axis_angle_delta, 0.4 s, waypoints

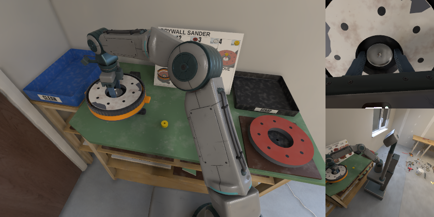R 481 435 125, 0 1 -100, 100 9 0, 60. Base. Head 8 48. Camera 1 161 592, 66 9 -75, 14 -99 0

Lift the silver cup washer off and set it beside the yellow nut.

position: 0.0 0.0 0.0; rotation: 0.53 0.85 0.05 0.1; gripper: 4.3
base: 0.0 0.0 0.0
